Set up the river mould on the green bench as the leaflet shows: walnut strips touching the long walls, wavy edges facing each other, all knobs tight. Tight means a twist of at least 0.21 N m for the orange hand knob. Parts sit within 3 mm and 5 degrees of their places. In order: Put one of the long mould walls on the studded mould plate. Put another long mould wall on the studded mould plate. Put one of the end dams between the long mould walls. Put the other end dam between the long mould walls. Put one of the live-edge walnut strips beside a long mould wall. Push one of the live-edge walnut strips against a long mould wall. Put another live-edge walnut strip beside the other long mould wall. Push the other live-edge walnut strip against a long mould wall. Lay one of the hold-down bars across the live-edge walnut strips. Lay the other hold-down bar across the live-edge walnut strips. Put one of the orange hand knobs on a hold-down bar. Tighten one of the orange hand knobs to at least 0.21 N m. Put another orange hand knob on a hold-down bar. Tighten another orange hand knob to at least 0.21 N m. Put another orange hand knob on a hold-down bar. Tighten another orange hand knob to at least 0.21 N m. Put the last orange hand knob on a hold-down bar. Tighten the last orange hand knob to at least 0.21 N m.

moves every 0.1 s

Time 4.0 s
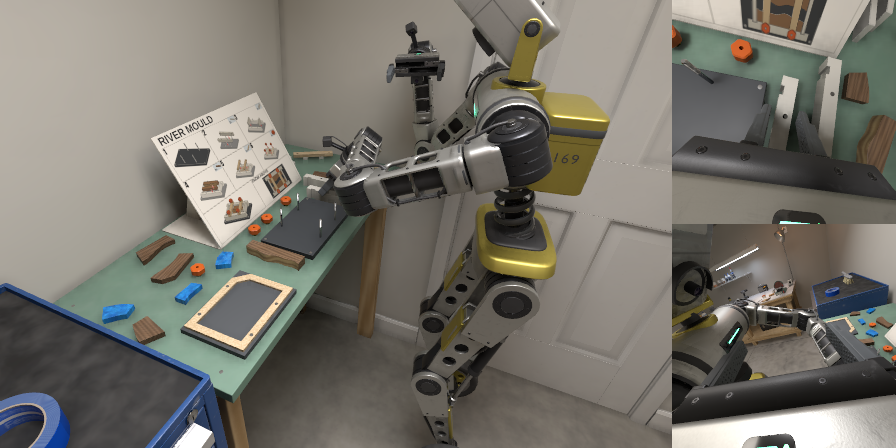C534 R550562502476508403404512525110e580627549 L496647514448582525544500590036e515600428

L500505500500500500497
L500505500
L500505500
L500505500
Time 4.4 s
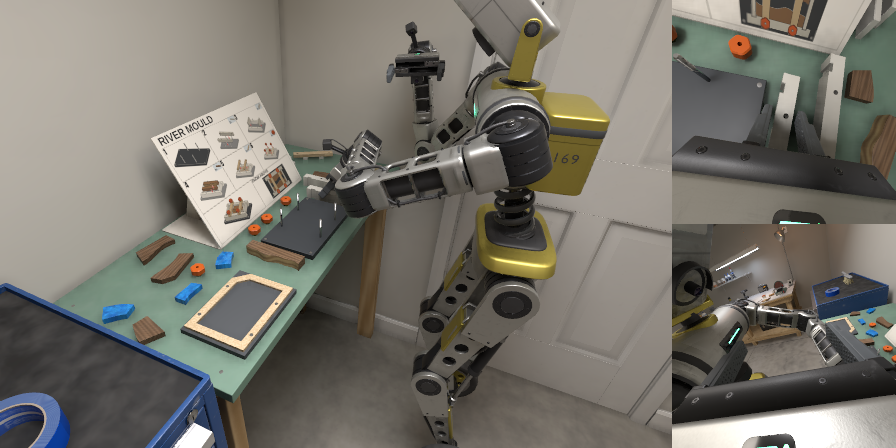C534 R550562502476508403404512525110e580627549 L496649514448582525544500590033e515601428

L500505500e498497500
L500505500e498496500
L500504500
hold
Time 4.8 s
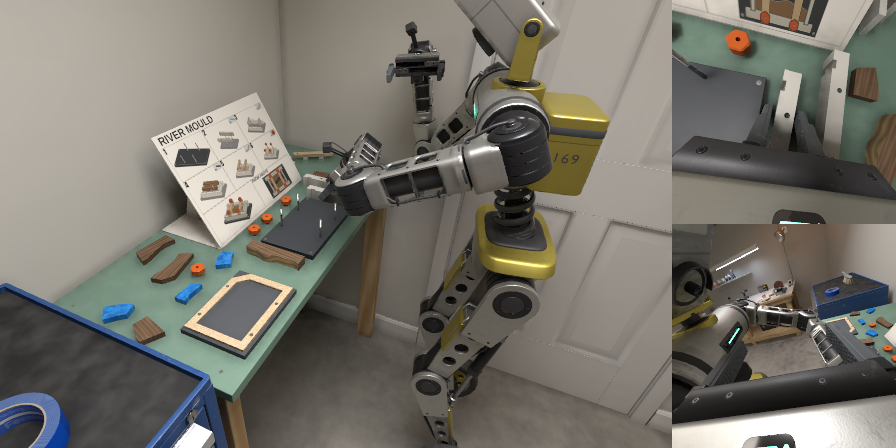C534 R550562502476508403404512525110e580627549 L496651513448582525544500590033e515600428

hold
L500500500500500500467
hold
hold
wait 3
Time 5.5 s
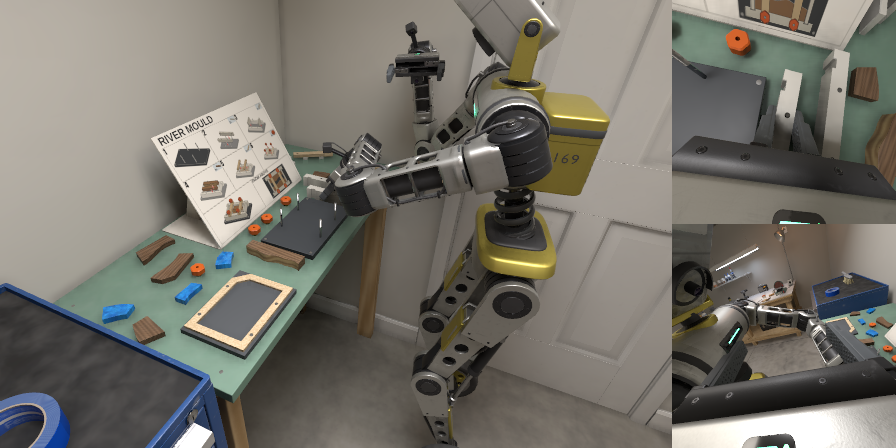C534 R550562502476508403404512525110e580627549 L496651514448582525544500590023e515600428

L500489500
L500477499500501500500
L500464497500504500500
L500460493500508500500
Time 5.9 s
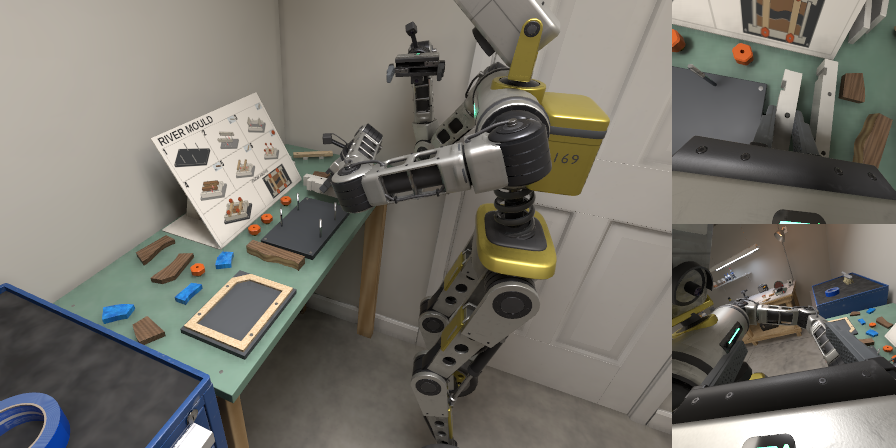C534 R550562502476508403404512525110e580627549 L496642513449582527546500589023e513596427

L500467486500517500500
L500480478500525500500
L500489475500528500500
L501493474500529500500
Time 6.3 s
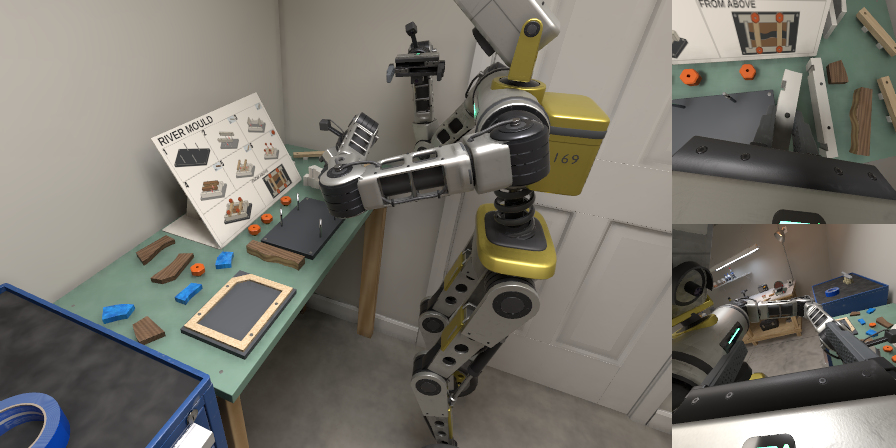C534 R550562502476508403404512525110e580627549 L496632504460581542573500569023e507591410

L501494474500529499500
L501495474500529499500
L502495473500529500500
L502495473499529500500
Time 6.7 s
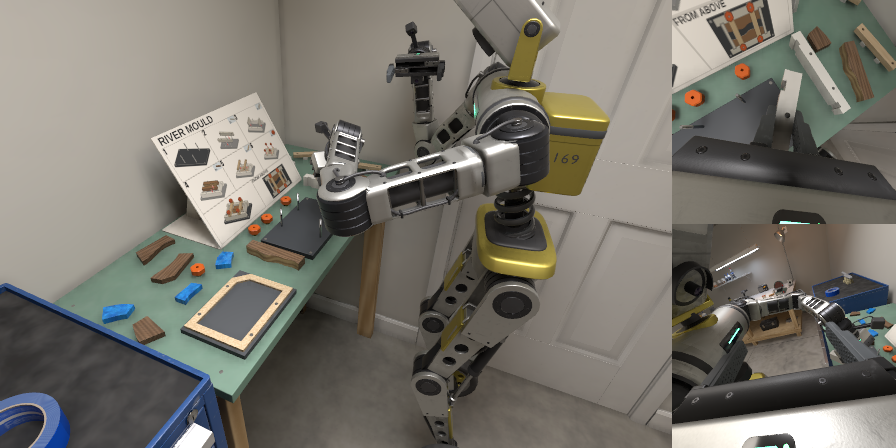C534 R550562502476508403404512525110e580627549 L497630493482581555595500531023e507586390

L502495472499529500500
L502495472500529500500
L501495472500529500500
L501496472500528500500
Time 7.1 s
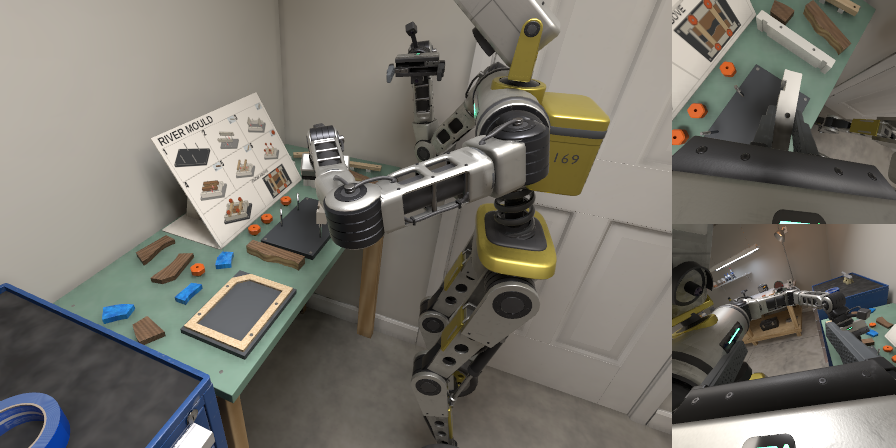C534 R550562502476508403404512525110e580627549 L498627480507582557599500487023e510583378

L502500475500525500500
L502505480499520500500
L501511488499512500500
L500513496
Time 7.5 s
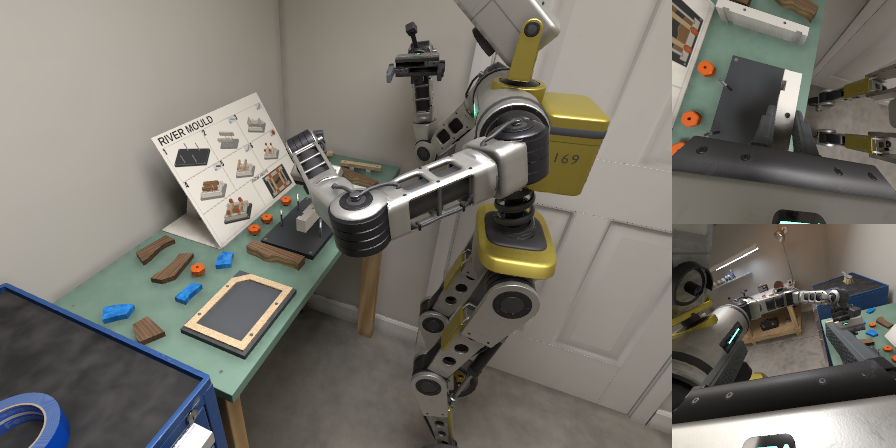C534 R550562502476508403404512525110e580627549 L499629472524581553591500459023e512584375

L501510499
L501504500
L500501500
hold
hold
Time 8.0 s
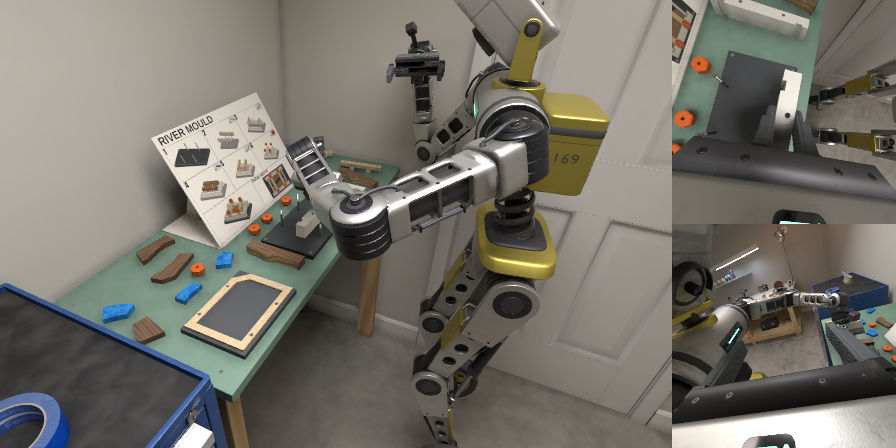C534 R550562502476508403404512525110e580627549 L499632471524582553591500459023e512586375

hold
hold
L502495505
L504491510
L507495515
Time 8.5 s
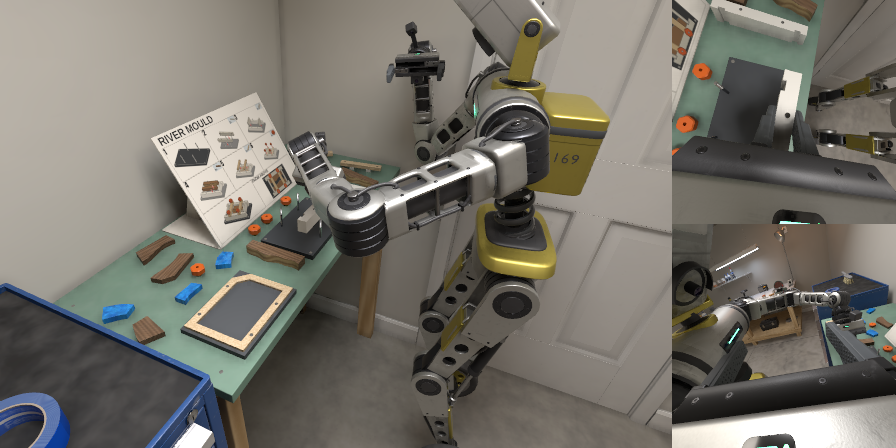C534 R550562502476508403404512525110e580627549 L500630475524582553591500459023e511585377

L509501518
L509503516
L506503512
L503503506
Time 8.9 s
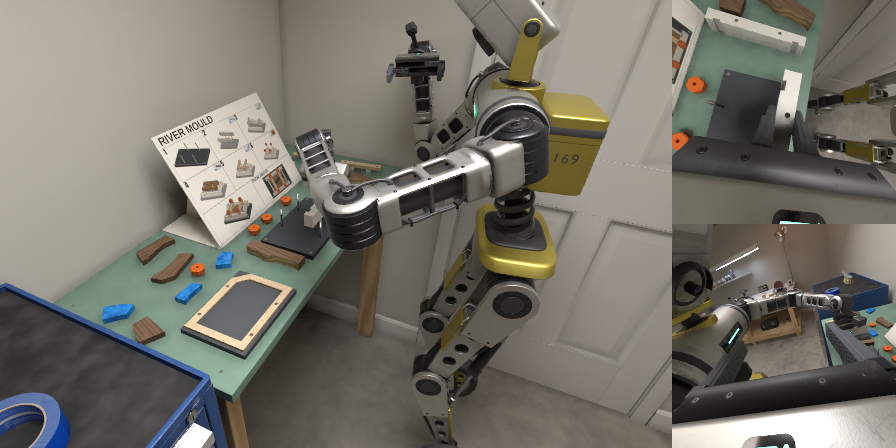C534 R550562502476508403404512525110e580627549 L503631481524582553591500459023e509586382

hold
hold
L500500499
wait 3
L500501500
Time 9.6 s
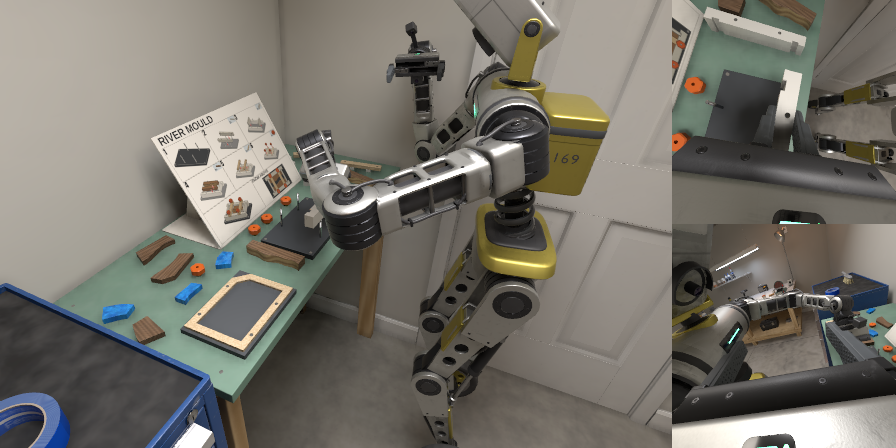C534 R550562502476508403404512525110e580627549 L503632481524582553591500459023e509586382

L500503500
L500504500
L500504500
L500504500
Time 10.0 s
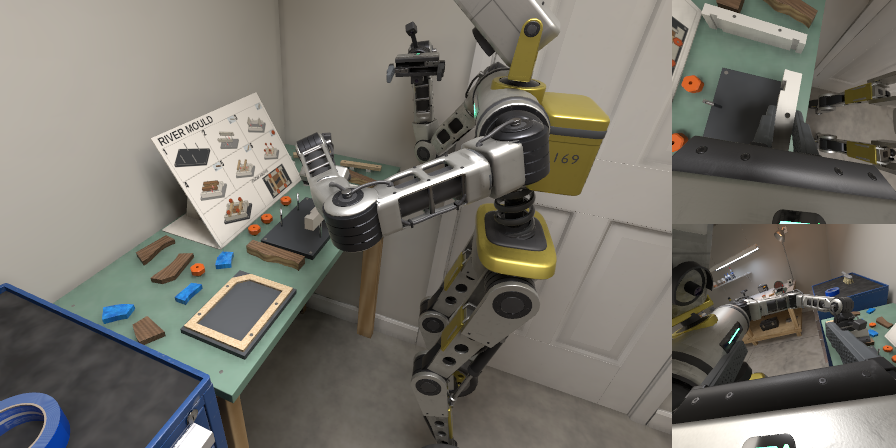C534 R550562502476508403404512525110e580627549 L504634481524582553591500459023e509587382

L500504500
L500503500
L500503500
L500503500
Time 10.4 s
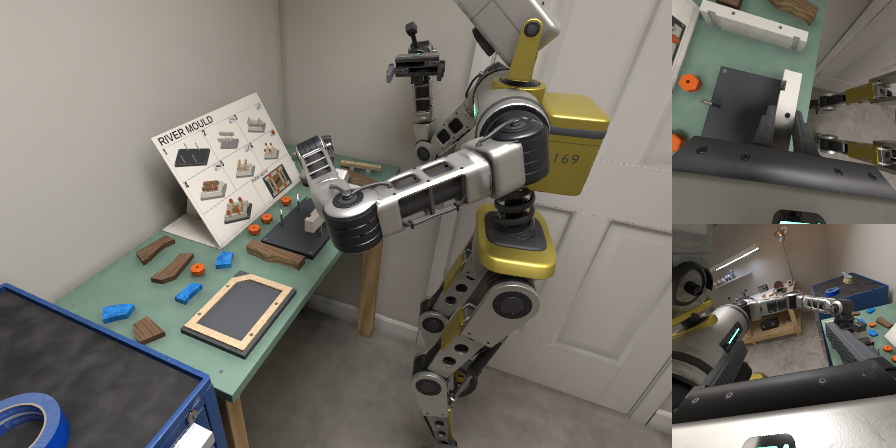C534 R550562502476508403404512525110e580627549 L504635481524582553591500459023e510588383

hold
hold
hold
L500508500
L500516500
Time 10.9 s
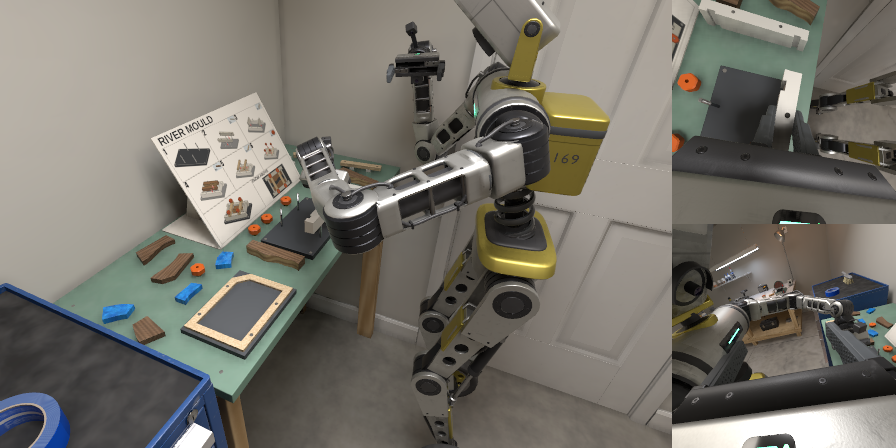C534 R550562502476508403404512525110e580627549 L503637481524582553591500459023e510589383

L501519499
L500519500
L500518500
L500515500e501503501
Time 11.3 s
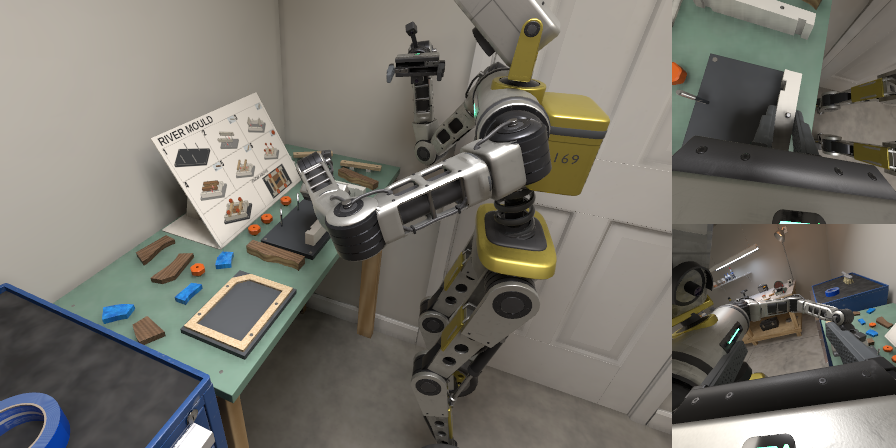C534 R550562502476508403404512525110e580627549 L504645481524582553591500459023e511593383

L500508500
hold
hold
L500500500500500500512
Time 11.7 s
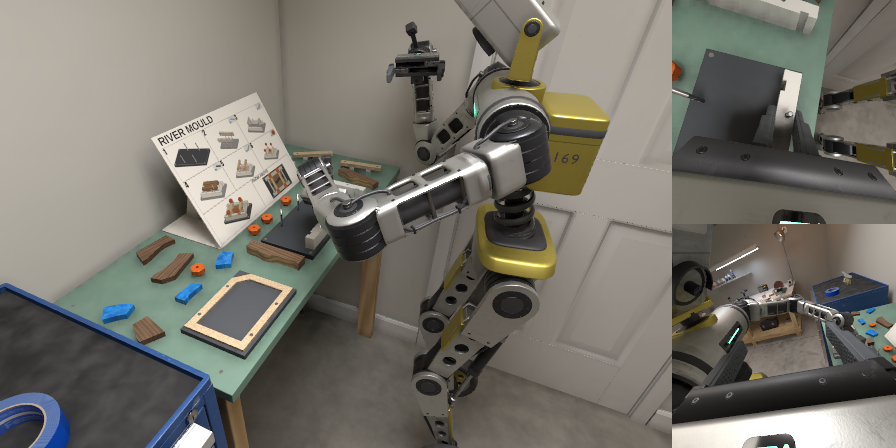C534 R550562502476508403404512525110e580627549 L504647481524582553591500459023e511593383

hold
hold
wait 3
R489507498503501499500 L500489500
R477515497507502498500 L500477498500499500500
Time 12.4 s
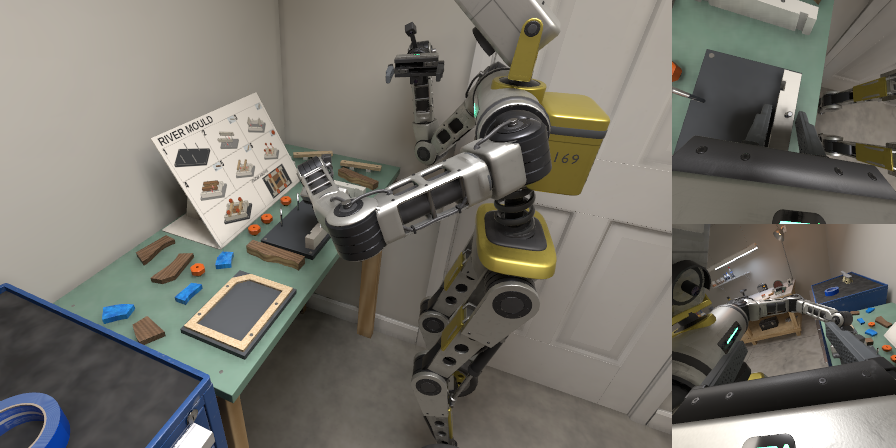C534 R548563502475510404404512526110e580627549 L504646481524582553591500459035e511592383

R467521495510503496500 L495468489500494500500
R459526494513505495500 L489466479500487500500
R455529494514505495500 L483473468501480500500
R453530495515505496500e484491502 L478482459501476500500
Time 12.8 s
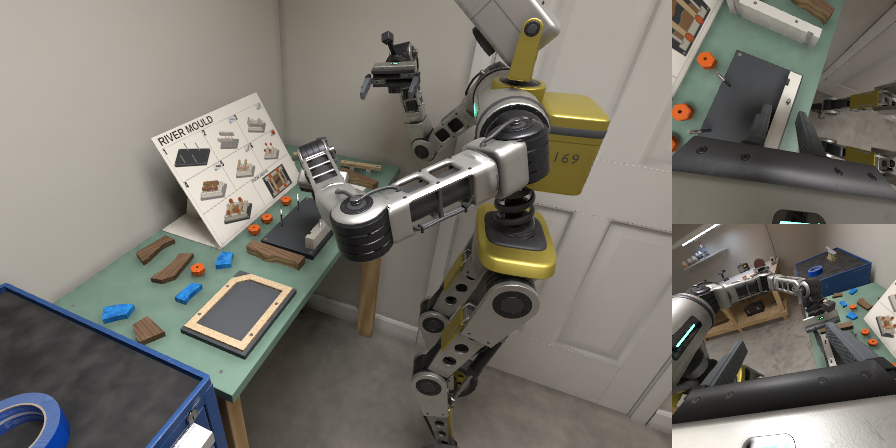C534 R531574499471528409407513533110e576624551 L499632472513581557597500477035e513585372

R452530495515506496500e481490500 L476485455500473500500
R453530494515506495500 L476485455500473500500
R454530495514505495500 L477486455500473499500
R453529496514505495500 L478487456500474499500
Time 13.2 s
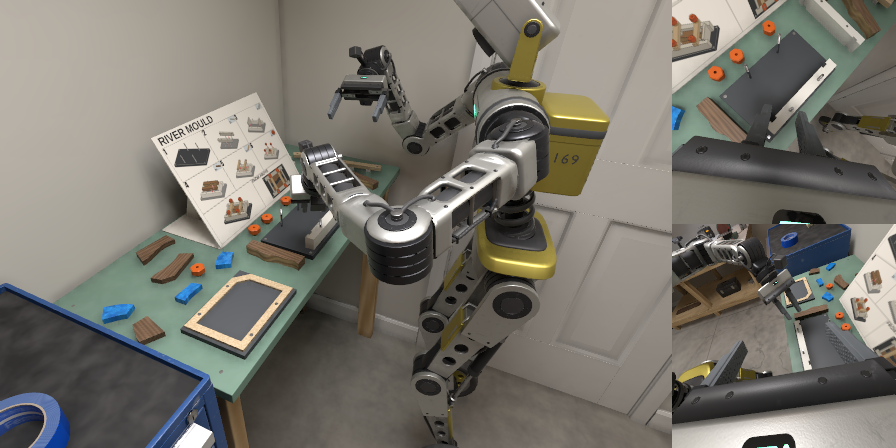C534 R510587496468549419410510542110e568619551 L490626452489581557598500518035e525579354

R453529495515506495500 L480488460500477500500
R453529495515506496500e476486490 L483490466500480500500
R453529496514505496500e475485487 L487493475500485500500
R455528496514505495500e475483487 L491495483500491500500
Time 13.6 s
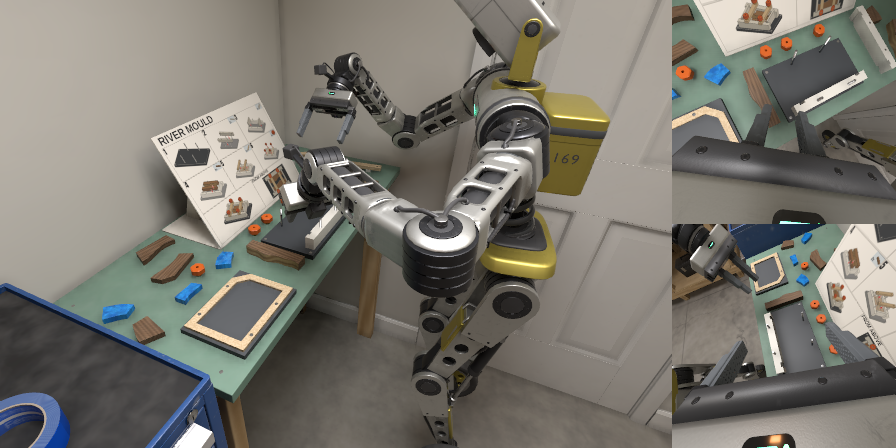C534 R490600493466568435414506551110e557612547 L483621436473581552588500547035e534575345

R460525496513505496500e477484487 L495498492500496500500
R466521497511504497500
R474515498508503498500 L500500500
R482509498506503499500
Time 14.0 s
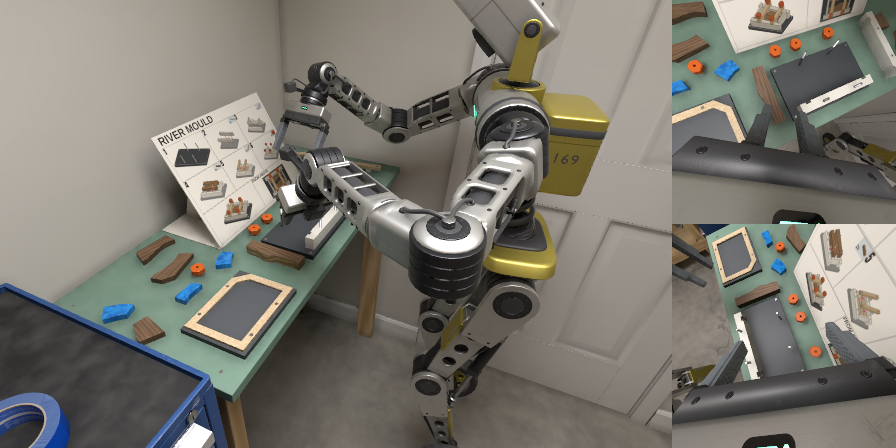C534 R475610492467580449417501556110e549606541 L481621434471581551587500550035e535575345

R491504499
hold
hold
R500500500
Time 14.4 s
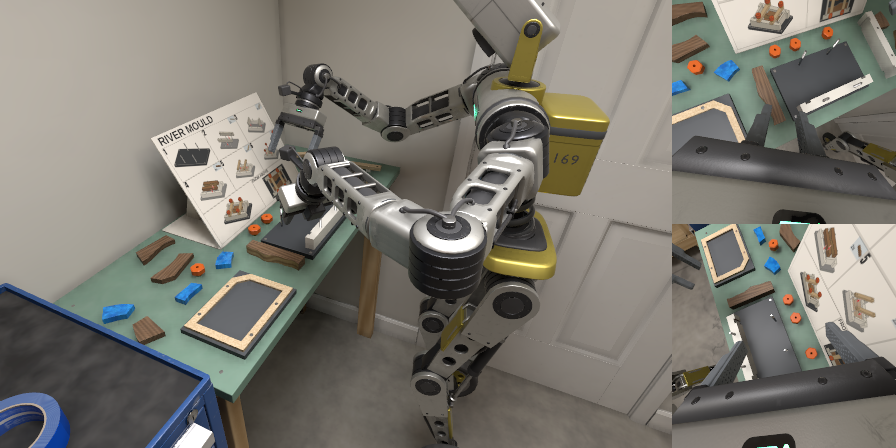C534 R473611491466581452418500557110e548605540 L481621434471581551587500550035e535575345

hold
B500500504
B500500512
B501500520
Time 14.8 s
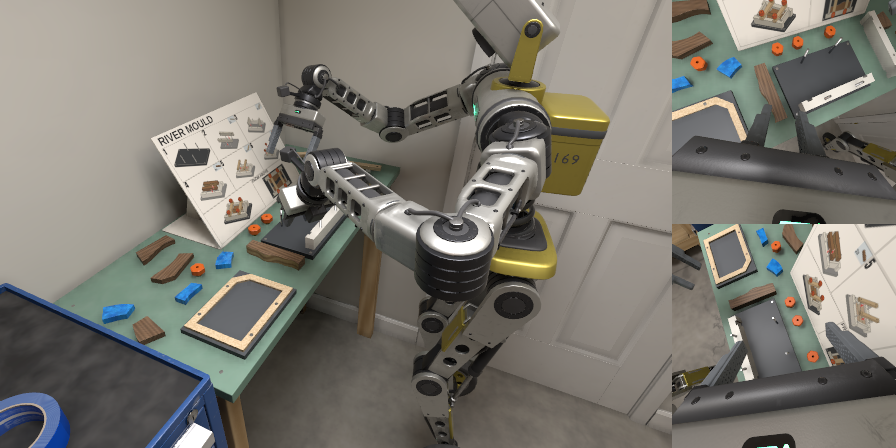C534 R472611488467581451417500555110e546605539 L482621431470581550585500552035e537575343

R500500499 L500500499 B502500528
R499500499 L500500499500499500500 B502500536
B502500543
B502500549
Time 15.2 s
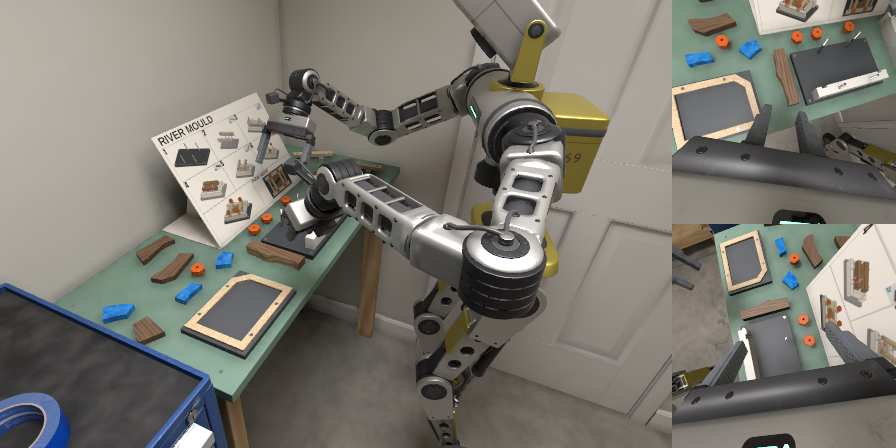C534 R468611472473581448411500545110e537605533 L485621417463581546578500562035e548575337

B502500556
R500500499 B502500562
L501500499 B503500567
B503500571
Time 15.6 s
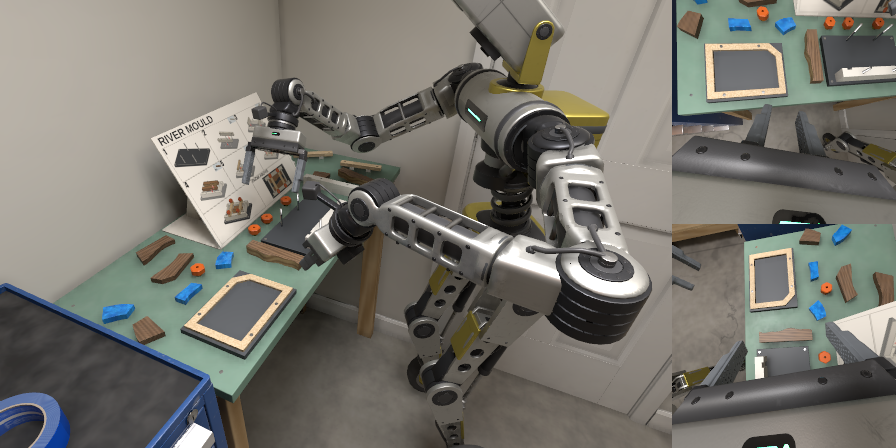C534 R466611445484581443404500527110e523605519 L494621395455581538565500576035e571575329

B503501575
R500500500500499500500 B503501578
B504500580
B504500581
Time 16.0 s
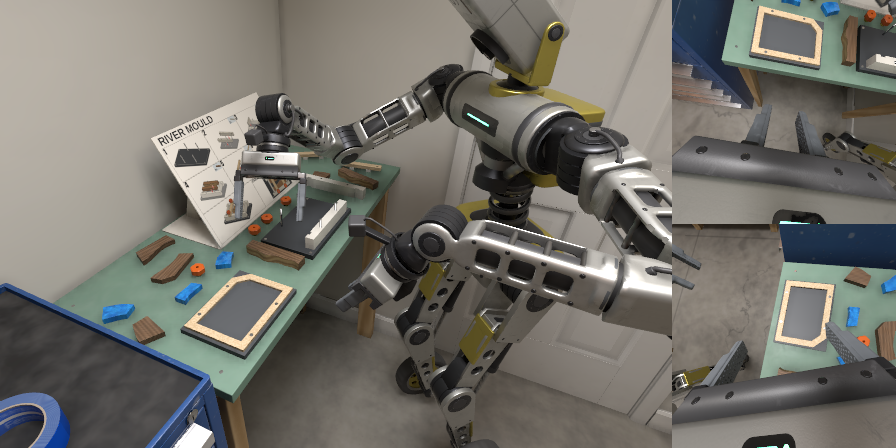C534 R471611412499581441400500502110e508604498 L510621370447581526544500590035e600575324

B503500581
B503500580
B503500579
B504500578
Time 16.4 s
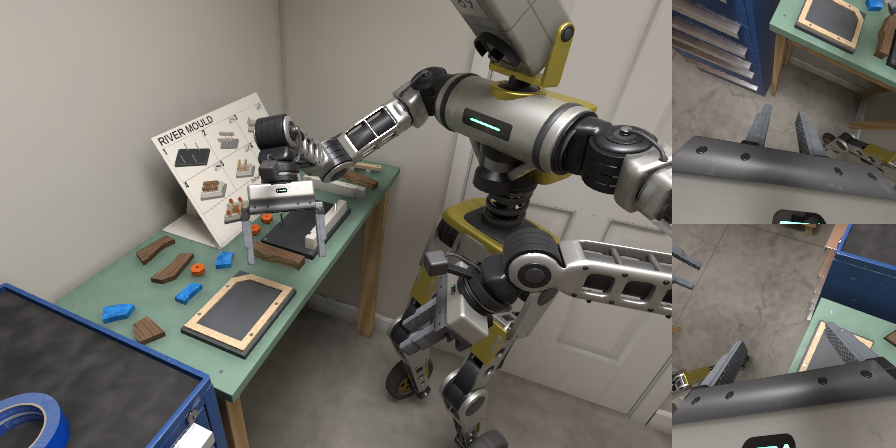C534 R484611381513581443403500477110e499604473 L532621350443581512521500598035e631575328

B503500575
B503501571
L500500500 B503501566
B503500561
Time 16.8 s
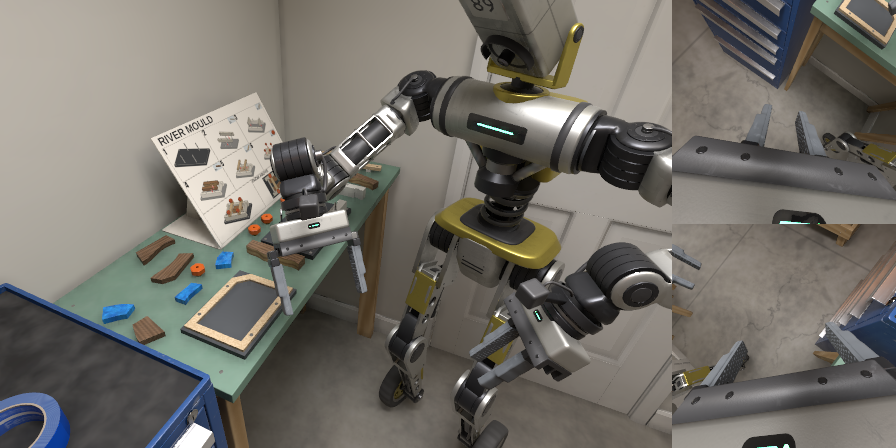C534 R502611358525581447410500457110e497604450 L555621337441581500500500600035e657575337

B502500555
B502500548
B502500542
R499500501 L499500500 B502500535
